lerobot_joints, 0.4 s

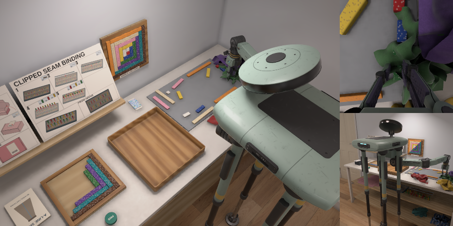R joints 81 93 -88 66 -88 93 -13, 652 -480 32, 0 0 -100, -4 -100 0, 27. Torso joints 602. Base. Camera -213 710 1203, 52 -42 -74, -61 -79 2
{"j1.pos": 81.3, "j2.pos": 92.7, "j3.pos": -88.1, "j4.pos": 65.8, "j5.pos": -88.3, "j6.pos": 92.8, "j7.pos": -13.2, "grip.pos": 22, "t1.pos": 602.3, "forward.pos": 0.0, "left.pos": 0.0, "turn_left.pos": 0.0}

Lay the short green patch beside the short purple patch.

{"j1.pos": 81.3, "j2.pos": 92.7, "j3.pos": -88.1, "j4.pos": 65.8, "j5.pos": -88.3, "j6.pos": 92.8, "j7.pos": -13.2, "grip.pos": 9, "t1.pos": 602.3, "forward.pos": -0.2, "left.pos": 0.0, "turn_left.pos": 0.0}
